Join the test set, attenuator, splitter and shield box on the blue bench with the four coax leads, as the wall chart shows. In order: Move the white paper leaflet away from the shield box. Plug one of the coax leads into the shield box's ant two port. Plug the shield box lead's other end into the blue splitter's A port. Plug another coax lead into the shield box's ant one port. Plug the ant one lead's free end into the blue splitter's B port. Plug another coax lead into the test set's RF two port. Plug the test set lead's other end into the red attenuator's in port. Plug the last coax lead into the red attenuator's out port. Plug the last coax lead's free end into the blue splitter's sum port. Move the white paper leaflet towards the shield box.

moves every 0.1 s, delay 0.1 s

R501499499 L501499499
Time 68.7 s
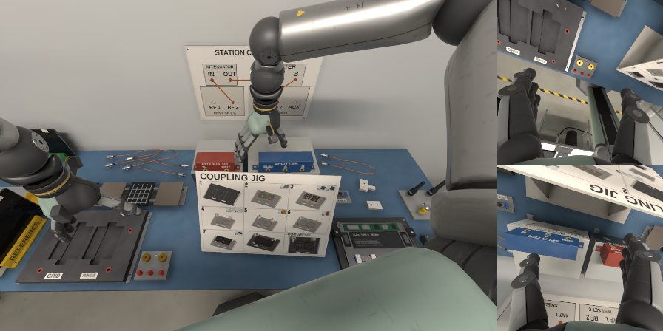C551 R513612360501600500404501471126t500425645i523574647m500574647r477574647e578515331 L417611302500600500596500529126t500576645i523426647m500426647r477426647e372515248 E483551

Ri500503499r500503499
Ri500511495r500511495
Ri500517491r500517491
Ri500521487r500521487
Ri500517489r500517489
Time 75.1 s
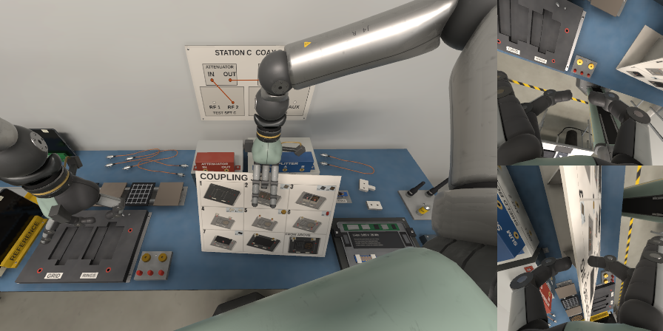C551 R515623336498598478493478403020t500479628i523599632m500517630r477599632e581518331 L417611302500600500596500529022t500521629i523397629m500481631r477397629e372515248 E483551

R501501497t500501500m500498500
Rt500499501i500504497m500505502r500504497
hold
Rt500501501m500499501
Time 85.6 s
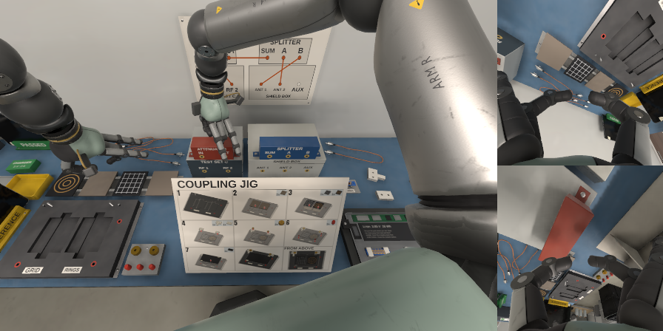C551 R476608366490599489559497420022t500479629i523602629m500519630r477602629e544510329 L407602336486597522416500445022t500521629i523397629m500481631r477397629e379513260 E483551

hold
hold
hold
L501500499 E507499
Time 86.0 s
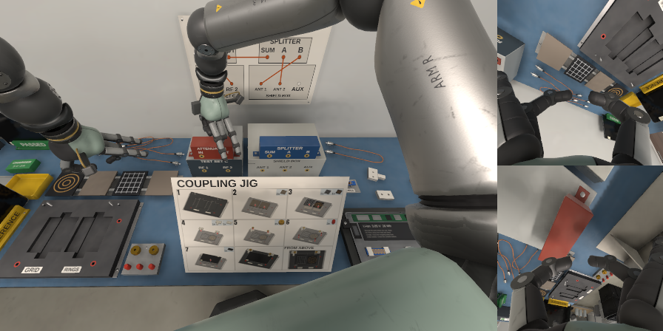C551 R476608366490599489560497420022t500479629i523602629m500519630r477602629e544511329 L407602336486597522416500445022t500521629i523397629m500481631r477397629e379514260 E483551

E527497
E552494
E566492
E557493
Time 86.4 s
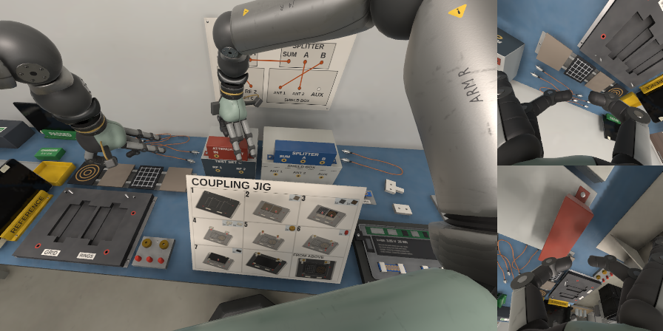C549 R499608368489599491545497411022t500479629i523602629m500519630r477602629e559511321 L426603350490597524408500460022t500521629i523397629m500481631r477397629e385514281 E493550

hold
hold
hold
hold
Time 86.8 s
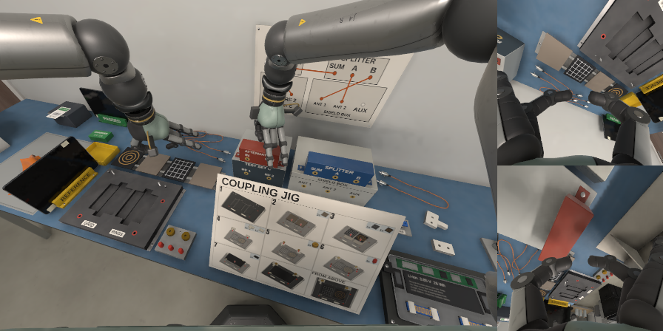C549 R515609368488599492534497406022t500479629i523602629m500519630r477602629e569511313 L440603358493597525404500471022t500521629i523397629m500481631r477397629e391514294 E500549

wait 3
B500501500
B501505499
B503512497
B504518496
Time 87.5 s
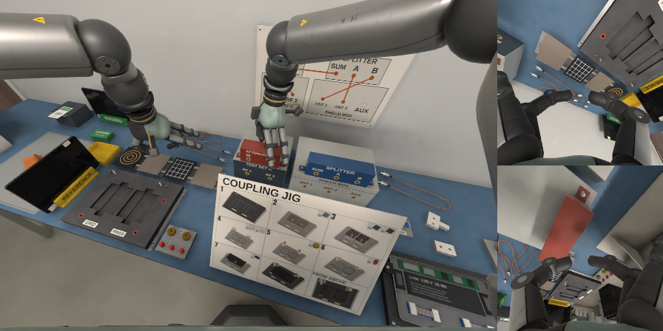C549 R515609368488599492534497406022t500479629i523602629m500519630r477602629e569511313 L440603359493597525404500471022t500521629i523397629m500481631r477397629e391514294 E500549

B506524495
B507530494
B508535492
B509540491
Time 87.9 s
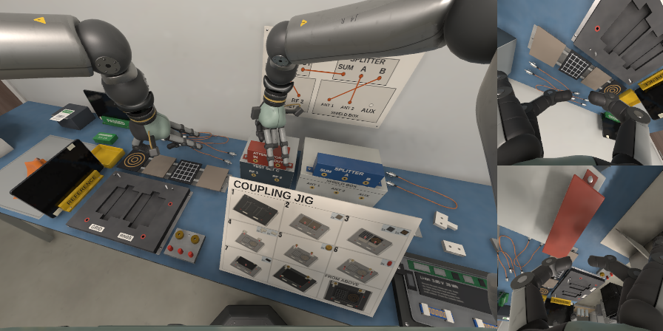C549 R515609368488599492534497406022t500479629i523602629m500519630r477602629e569511313 L440603359493597525404500471022t500521629i523397629m500481631r477397629e391514295 E500549

B511545490
B512549489
B513553488
B514558487
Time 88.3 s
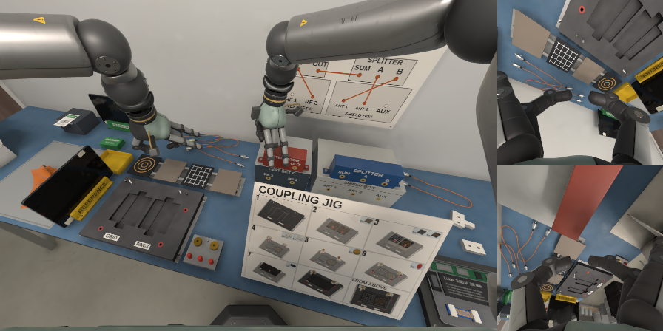C549 R515609368488599493534497406022t500479629i523602629m500519630r477602629e569511313 L440603359493597525404500471022t500521629i523397629m500481631r477397629e391514295 E500549

B514561486
B515563486
B516566486
B516567485
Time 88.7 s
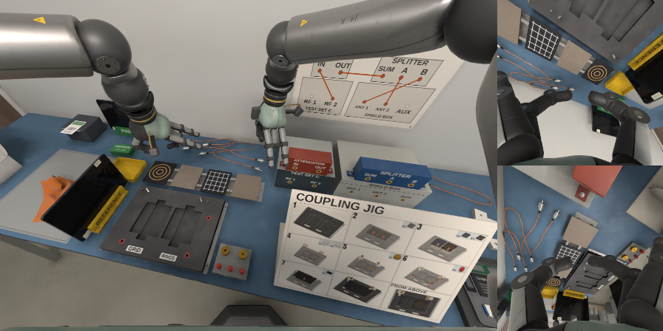C549 R515609368488599492534497406022t500479629i523602629m500519630r477602629e569511313 L440603359493597525404500471022t500521629i523397629m500481631r477397629e391514295 E500549

B516569485
B516570485
B517570485
B517568484
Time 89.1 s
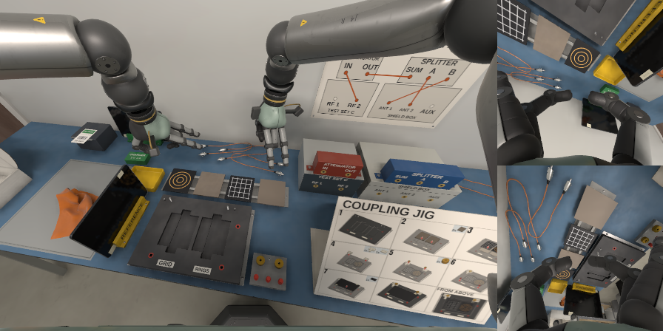C549 R515609368488599492534497406022t500479629i523602629m500519630r477602629e569511313 L440603359493597525404500471022t500521629i523397629m500481631r477397629e391514294 E500549

B517569484
B516567485
B515565486
B515562487
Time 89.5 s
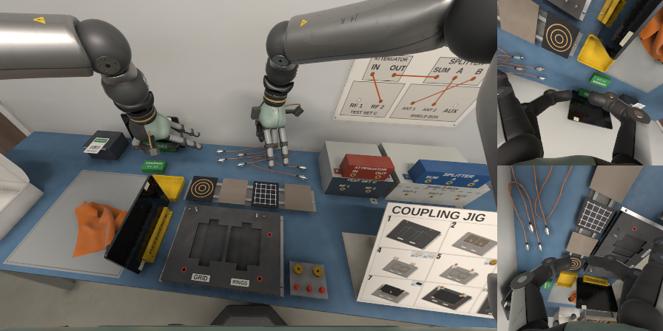C549 R515609368488599492534497406022t500479629i523602629m500519630r477602629e569511313 L440603359493597525404500471022t500521629i523397629m500481631r477397629e392514294 E500549

B514559487
B513555487
B512552488
B512548489
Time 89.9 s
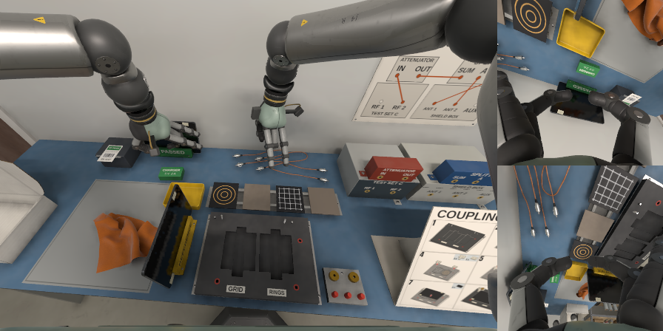C549 R515609368488599492534497406022t500479629i523602629m500519630r477602629e567511313 L441603359493597525404500471022t500521629i523397629m500481631r477397629e390514296 E500549

B510543491
B509539492
B508533493
B507528493
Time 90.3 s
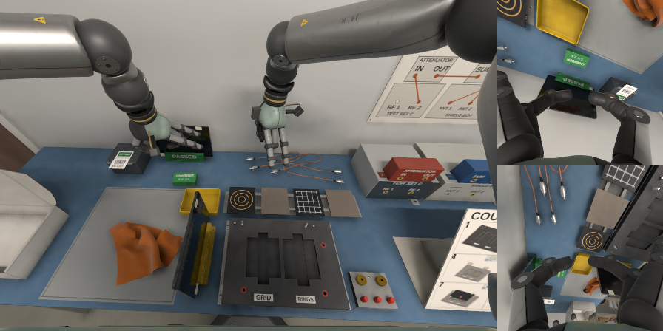C549 R516609368488599492534497406022t500479629i523602629m500519630r477602629e570511313 L441603359493597525404501471022t500521629i523397629m500481631r477397629e392514294 E500549

B505522495
B503516496
B502509498
B501504499
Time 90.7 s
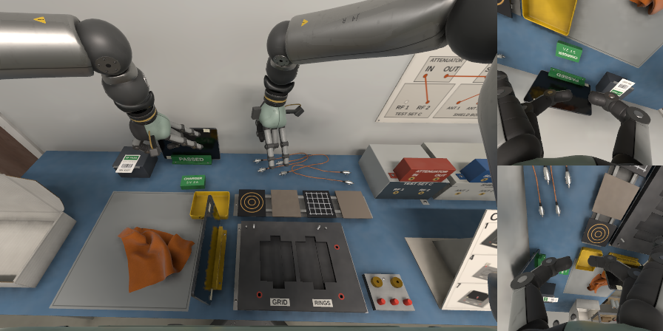C549 R516609368488599492534497406022t500479629i523602629m500519630r477602629e570511313 L441603358493597525404501471022t500521629i523397629m500481631r477397629e393514294 E500549

hold
hold
hold
hold
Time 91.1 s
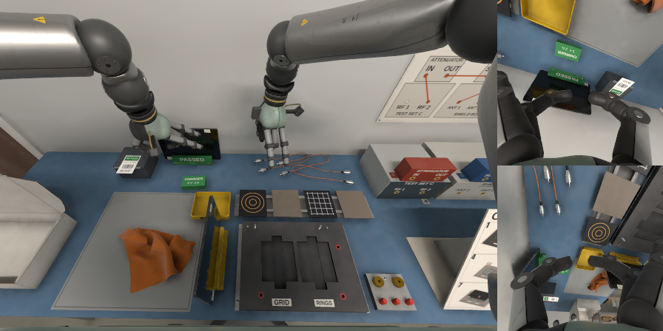C549 R515609368488599492534497406022t500479629i523602629m500519630r477602629e569511313 L441603359493597525404500471022t500521629i523397629m500481631r477397629e392514294 E500549

R501515506e497517509
R504531514e493530515
R505543520500501500500e490540517
R505546522e487543516
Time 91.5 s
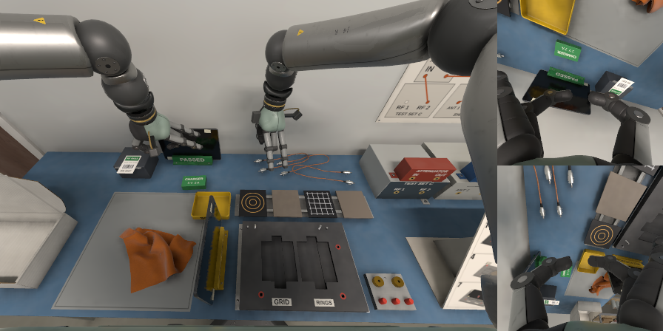C549 R516618372488599492534497406022t500479629i523602629m500519630r477602629e567522318 L440603359493597525404500471022t500521629i523397629m500481631r477397629e392514295 E500549

R505548521e484546514
R505547521e480546511
R505543519501501500500e478546508
R505538517e476544504
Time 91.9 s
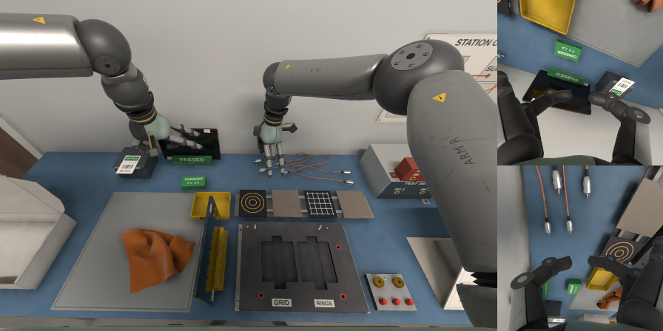C549 R517636380488599492534496406022t500479629i523602629m500519630r477602629e562536322 L440603358493597525404500471022t500521629i523397629m500481631r477397629e392514294 E500549

R504532514e475537501
R503525510e477532499
R502512505e486518499
Re494507499
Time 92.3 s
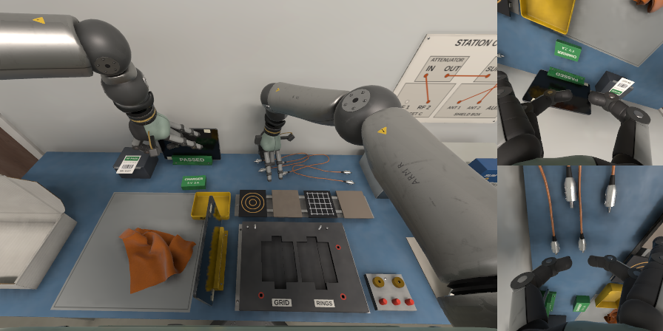C549 R519651387488599492533497406022t500479629i523602629m500519630r477602629e552552323 L440603358493597525404500471022t500521629i523397629m500481631r477397629e392514294 E500549

hold
hold
hold
hold
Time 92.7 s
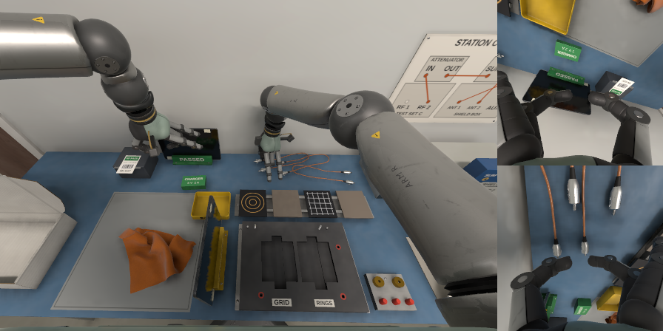C549 R519651388488599493533497406022t500479629i523602629m500519630r477602629e552552323 L440603359493597525404500471022t500521629i523397629m500481631r477397629e392514294 E500549

hold
R502499497
hold
hold
hold
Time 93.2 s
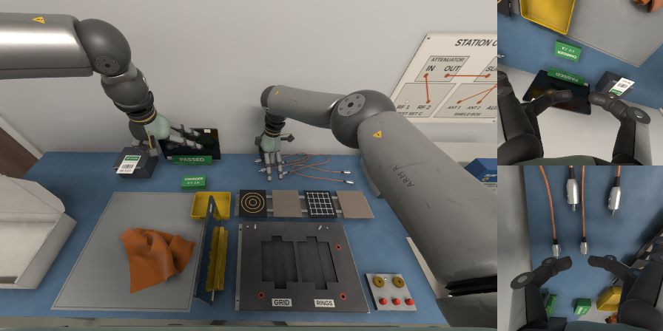C549 R519651388488599493533497406022t500479629i523602629m500519630r477602629e552552323 L440603359493597525404500471022t500521629i523397629m500481631r477397629e392514294 E500549

R504508496t500501499m500499500
R507517493t500504498i500498502m500495498r500498502
R508520493t500502500i500501500m500499500r500501500e502517500
R507519494t500502499i500500501m500497499r500500501e499520499
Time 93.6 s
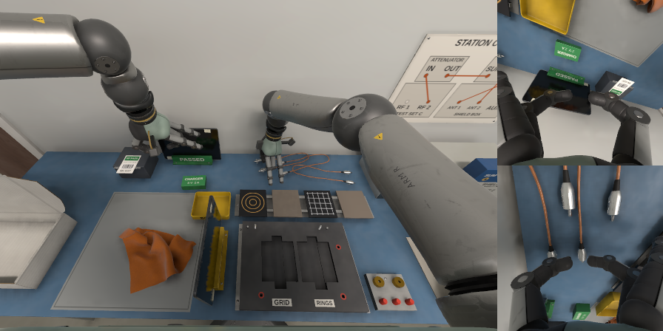C549 R521656387488599493533497406018t500481628i523602630m500517630r477602630e554554323 L441603359493597525404500471022t500521629i523397629m500481631r477397629e392514294 E500549

R504516495t500505498i500496504m500493497r500496504
R502512497t500500501i500499500m500501501r500499500
Rt500499501i500501499r500499500
R501504497
